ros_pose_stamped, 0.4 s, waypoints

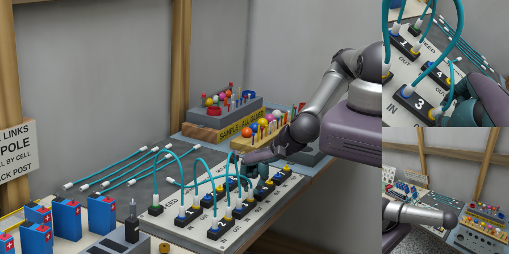R 345 61 70, 6 0 -100, 99 10 6, 4, tips 16 33 125, 16 60 126, 6 44 65, -10 43 58, -22 41 53. Base. Camera -197 1218 714, 51 -79 -35, -83 -55 3
pose: {position: {x: 0.3446, y: 0.0605, z: 0.0697}, orientation: {x: 0.670, y: 0.742, z: 0.020, w: 0.025}}
gripper: {position: 0.0041}
thumb: {thumb_x: 0.0156, thumb_y: 0.0328, thumb_z: 0.1248}
index: {index_x: 0.0158, index_y: 0.0595, index_z: 0.1261}
middle: {middle_x: 0.0064, middle_y: 0.0442, middle_z: 0.0654}
ring: {ring_x: -0.0102, ring_y: 0.0427, ring_z: 0.0579}
little: {little_x: -0.0219, little_y: 0.0410, little_z: 0.0525}
base: {forward: 0.0000, left: 0.0000, turn_left: 0.000}

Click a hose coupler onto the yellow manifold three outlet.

pose: {position: {x: 0.3738, y: 0.0221, z: 0.1041}, orientation: {x: 0.573, y: 0.816, z: -0.037, w: 0.069}}
gripper: {position: 0.0121}
thumb: {thumb_x: 0.0146, thumb_y: 0.0279, thumb_z: 0.1247}
index: {index_x: 0.0148, index_y: 0.0657, index_z: 0.1257}
middle: {middle_x: 0.0065, middle_y: 0.0442, middle_z: 0.0705}
ring: {ring_x: -0.0102, ring_y: 0.0408, ring_z: 0.0653}
little: {little_x: -0.0217, little_y: 0.0398, little_z: 0.0561}
base: {forward: 0.0001, left: 0.0000, turn_left: 0.000}
